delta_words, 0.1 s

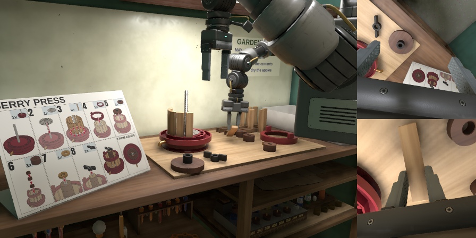R 248 285 1218, -4 100 -5, 100 4 2, 27. L 108 37 813, 0 100 0, -54 0 -84, 110. Base. Camera 1169, 0 20 98, 100 -2 0

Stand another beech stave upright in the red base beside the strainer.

R right 2 up 9 tipnear 9 cw 2 close 26 L right 0 B500500500
